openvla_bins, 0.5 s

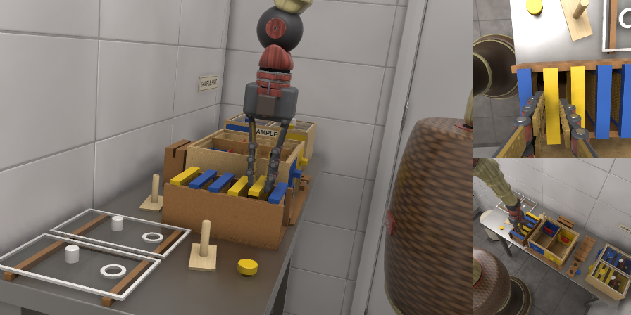R 47 40 877, -11 97 24, -96 -16 23, 19. Base. Camera 349, 11 -97 -24

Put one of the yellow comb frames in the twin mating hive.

134 72 115 128 128 128 23 128 128 128
